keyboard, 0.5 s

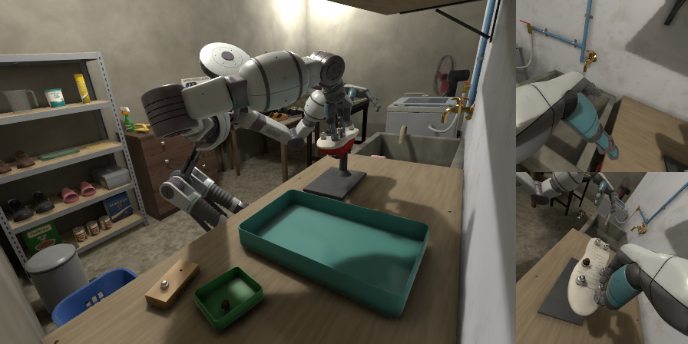R 257 244 902, 1 100 -1, 70 0 72, 10, tips 21 36 153, 23 80 155, 9 54 93. L 514 246 1363, 1 68 -73, -100 3 2, 119, tips 21 13 152, 30 -130 154, 6 -130 154. Camera 467, -3 37 93, 100 8 0

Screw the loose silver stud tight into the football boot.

R> d1 w1 q12 x7 thumb 0 2 0 index 1 -7 0
